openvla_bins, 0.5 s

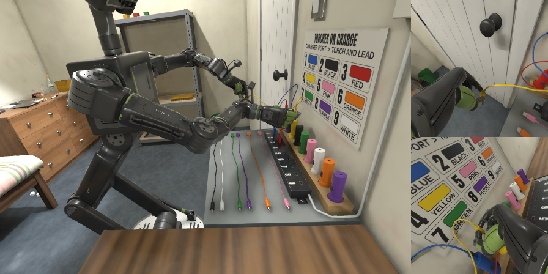R 357 -94 795, 97 -3 25, 24 39 -89, 1, tips 18 35 107, 19 57 108, 6 45 63, -10 43 56, -22 41 51. L 201 -188 1029, 40 90 18, -62 41 -67, 4, tips 11 -33 125, 16 -60 126, 7 -44 64, -10 -43 57, -22 -42 52. Base. Camera 1241, -11 -89 -44

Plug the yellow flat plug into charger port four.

128 128 126 128 128 128 2 128 128 128 128 128 128 128 128 128 128 128 128 128 128 128 128 129 127 128 128 128 0 128 128 128 128 128 128 128 128 128 128 128 128 128 128 128 128 128 128
